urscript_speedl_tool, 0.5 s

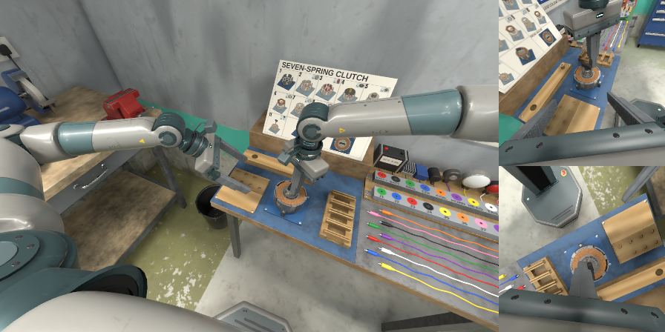R 147 515 368, 0 100 -1, -49 1 87, 0. L -17 479 409, 70 71 6, 9 0 -100, 123. Base. Camera 633, 0 74 68, 100 0 0

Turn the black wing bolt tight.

speedl(in_tool([-0.018, 0.077, 0.000, 0.00, 0.00, -0.47]), a=5) # right
rq_move(255) # right
speedl(in_tool([-0.001, 0.000, -0.001, 0.00, 0.00, 0.00]), a=5) # left
rq_move(10) # left
set_base([0.000, 0.000, 0.000])
